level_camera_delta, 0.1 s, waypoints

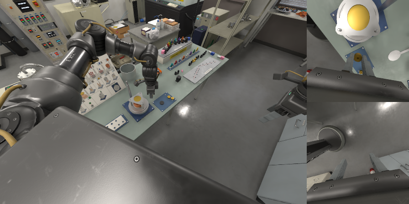R 460 366 191, 0 100 0, 80 0 60, 69. L -15 553 438, 1 100 2, -1 -2 100, 23. Base. Camera 1548, 0 82 57, 100 0 0

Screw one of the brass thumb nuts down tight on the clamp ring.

R500501499500500500500 L484490485499496501490 B500500500
